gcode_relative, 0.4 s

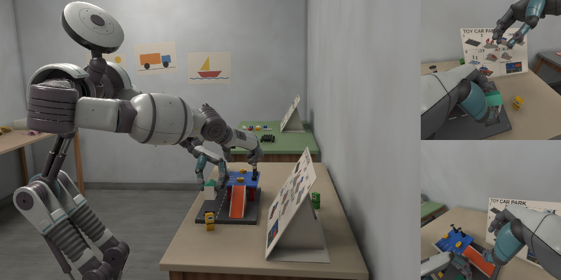R 708 -186 253, -17 65 -74, 97 26 0, 50, tips 21 23 153, 30 93 154, 6 93 154. L 589 -112 124, 1 -53 -85, -100 -2 0, 33, tips 21 -30 153, 30 -82 155, 6 -84 155. Base. Camera 849 -1588 601, -17 97 -20, 99 16 -4

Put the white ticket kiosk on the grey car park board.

T2 G91 G1 X-5.0 Y-2.7 Z-48.0 A0.0 B0.0 C0.0 S18.2
